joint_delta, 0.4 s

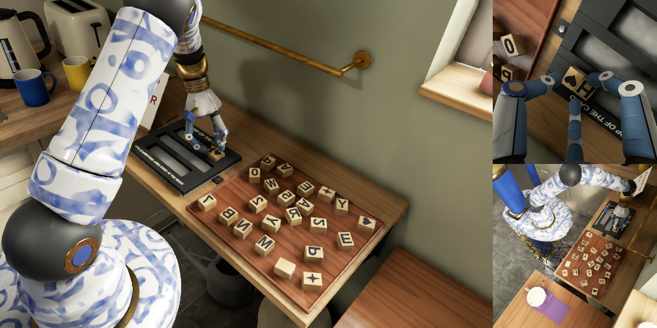R joints -12 43 29 91 -38 68 -35, 496 188 50, 1 -33 -94, -2 94 -33, 40, tips 0 -28 146, 24 14 146, -24 14 146. Torso joints 583. Base. Camera 21 -359 605, 57 51 -65, 69 -72 4

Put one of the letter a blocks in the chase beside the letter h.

R517461498510530498540509t500496500i504502500m496502500 B500500500
